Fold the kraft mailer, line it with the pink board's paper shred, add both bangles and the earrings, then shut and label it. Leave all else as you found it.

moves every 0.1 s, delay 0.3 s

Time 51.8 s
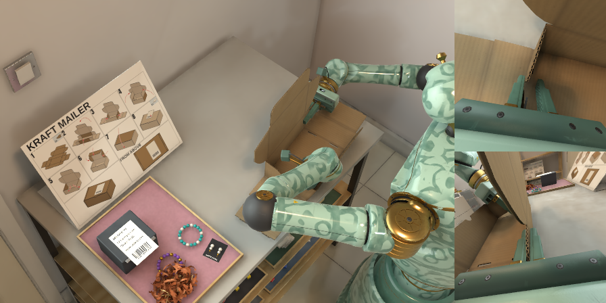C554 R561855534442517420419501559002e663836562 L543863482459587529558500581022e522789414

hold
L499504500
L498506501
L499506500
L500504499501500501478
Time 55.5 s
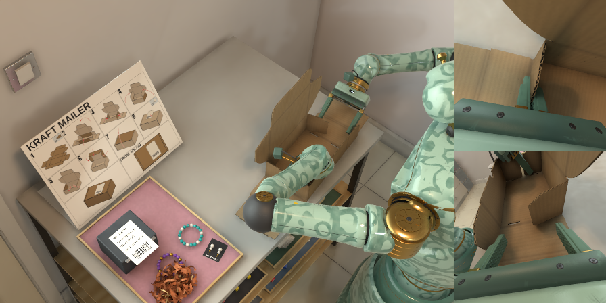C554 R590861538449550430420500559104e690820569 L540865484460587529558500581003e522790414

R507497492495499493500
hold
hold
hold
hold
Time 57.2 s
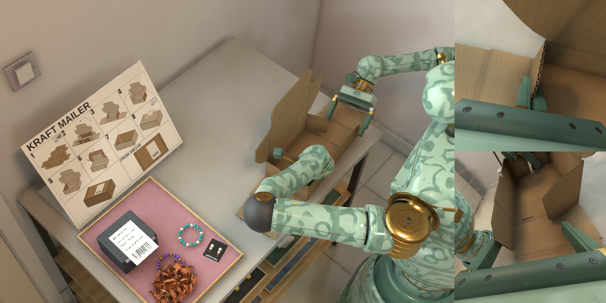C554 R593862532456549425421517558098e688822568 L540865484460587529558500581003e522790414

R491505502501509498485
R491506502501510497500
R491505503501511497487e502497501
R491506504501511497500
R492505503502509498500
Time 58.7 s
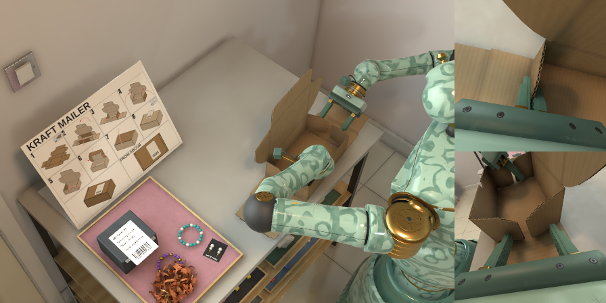C554 R580861529445550434423500564068e682824568 L540865484460587529558500581003e522790414

R485503475
R486502477
R491501486
R497500496
hold
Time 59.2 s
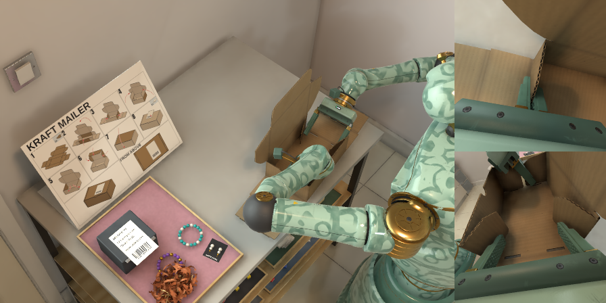C554 R573862516449550430419500559096e672829566 L540865484460587529558500581003e522790414

R499500500
hold
R501500501500500500490
R507500510500500500490
R515500522500500500490
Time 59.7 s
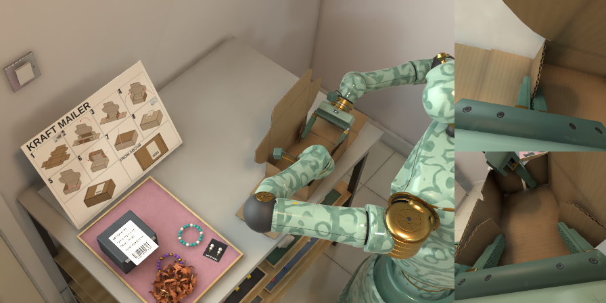C554 R572862515449550430420500559096e671830566 L540865484460587529558500581003e522790414

R524498534500500500490
R529496540500500500490
R529491540500500500460
R526488535499500500464
R515491520
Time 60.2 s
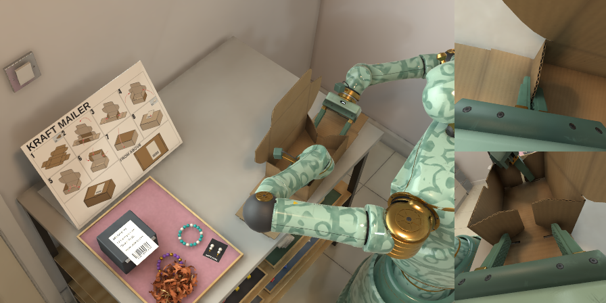C554 R582861529448550431420500560066e682824568 L540865484460587529558500581003e522790414

R505497506
hold
R499500500
hold
R501499502501499500490
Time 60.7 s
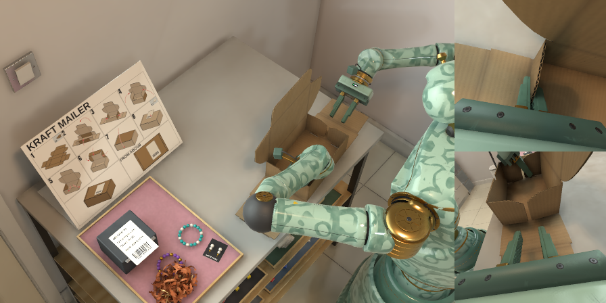C554 R589858538448550430420500560030e689819569 L540865484460587529558500581003e522790414

R511496513506496503500
R520493526510492506484 L499505499502500500500
R524492531512491507500
R524492532513490508491 L499504499502500500500
R523495534514489509500 L499504499504500499500
R520499534515487510500 L499504499507500497500
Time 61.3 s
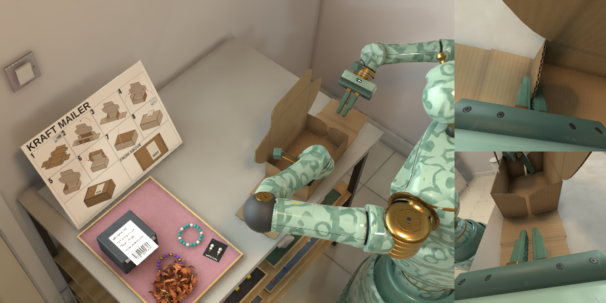C554 R595856546451554432416489553009e693813570 L540865484461587530558499581003e522790414

R515511526516486509500 L499504499507500497500
R509522515516487508500 L499504499506500498500
R502523504513488508500 L499504499504500499500
R496518494509489508500
R488511483508490507500
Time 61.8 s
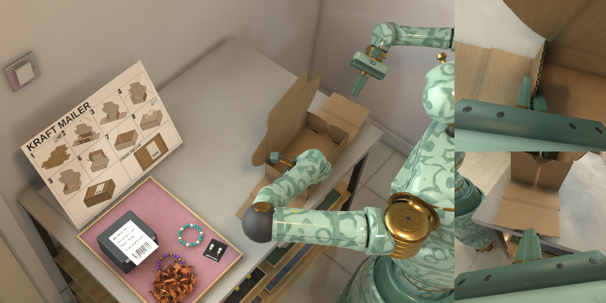C554 R606857562455564438411463525000e696809571 L540865484466587536558489581003e522792407

R483501477509491506500
R485485479511489507500 L500504500499499503500
R489473484511488508512 L500505500496500505500
R491468484510488508500 L500505500494500506500
R490470482509487508536 L500505500494499506500
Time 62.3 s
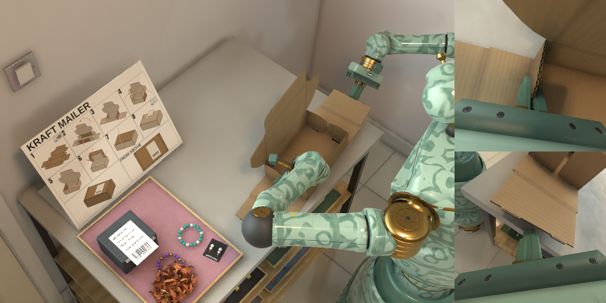C554 R601863556458570442415448499000e693812571 L540865484466586537558488581003e522792407

R489475479509486509500 L499505500496499505500
R487481476510485510536
R484490474509484511500
R480497474508483512507
R476501472507484513500
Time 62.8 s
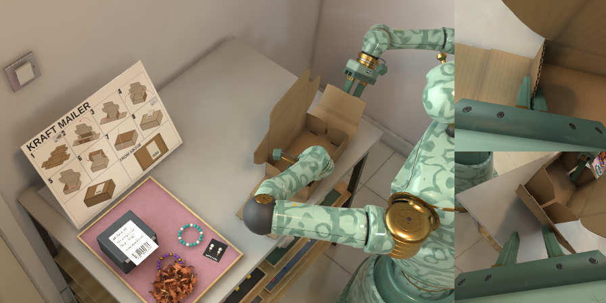C554 R595848546461574446429438467056e688810573 L540865484460587529558499581003e522790414

R473501470505486513490
R475502471502491508500
R480505475501497502500
R484509479505500497500
R487512482509500493500
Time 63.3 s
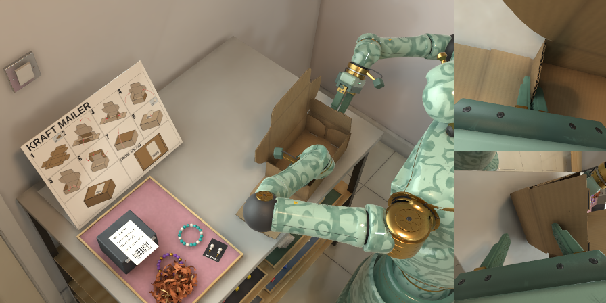C554 R583846530460572444457431442068e674817572 L540865484460587529558500581003e522790414

R491514488512500491500
R496513494515500490492
R499511498517501488500
R500509501518501486486
R501510503520500485500
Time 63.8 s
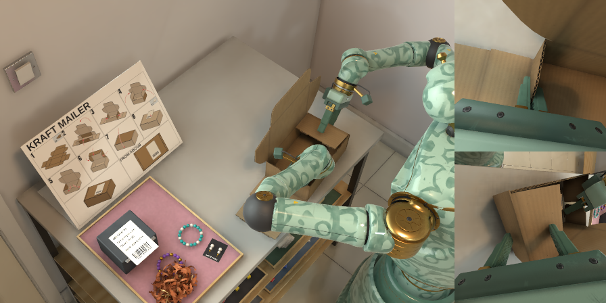C554 R576852521468583455452444432068e659817572 L540865484460587529558500581003e522790415

R502510503520500486490
R504511504520500485492
R504512505520500485492
R503511506517500488494
R503508506512500492488
